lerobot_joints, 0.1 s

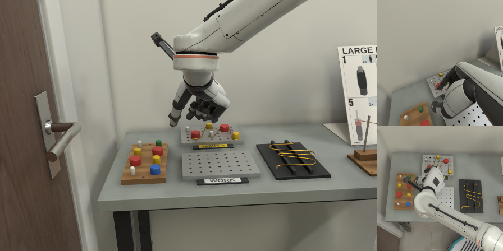R joints 3 10 113 -78 56 137, 667 -184 928, 58 -11 -81, -19 -98 0, 23, tips 22 36 177, 22 99 178, 9 62 105, -14 57 94, -30 56 85. Torso joints 385. Camera 222 514 1196, 49 -80 -33, -86 -51 -3
{"j1.pos": 2.6, "j2.pos": 10.2, "j3.pos": 112.6, "j4.pos": -78.1, "j5.pos": 56.3, "j6.pos": 137.1, "grip.pos": 17, "thumb_x.pos": 21.6, "thumb_y.pos": 35.7, "thumb_z.pos": 176.8, "index_x.pos": 21.6, "index_y.pos": 98.9, "index_z.pos": 178.1, "middle_x.pos": 9.0, "middle_y.pos": 61.7, "middle_z.pos": 105.4, "ring_x.pos": -14.0, "ring_y.pos": 57.3, "ring_z.pos": 93.7, "little_x.pos": -30.4, "little_y.pos": 55.6, "little_z.pos": 84.7, "t1.pos": 384.7}

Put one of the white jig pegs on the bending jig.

{"j1.pos": 1.0, "j2.pos": 15.5, "j3.pos": 107.4, "j4.pos": -78.6, "j5.pos": 55.6, "j6.pos": 138.1, "grip.pos": 16, "thumb_x.pos": 21.5, "thumb_y.pos": 36.3, "thumb_z.pos": 176.7, "index_x.pos": 21.6, "index_y.pos": 97.6, "index_z.pos": 178.0, "middle_x.pos": 8.5, "middle_y.pos": 61.7, "middle_z.pos": 105.6, "ring_x.pos": -14.6, "ring_y.pos": 56.9, "ring_z.pos": 93.5, "little_x.pos": -29.3, "little_y.pos": 55.6, "little_z.pos": 84.4, "t1.pos": 384.7}
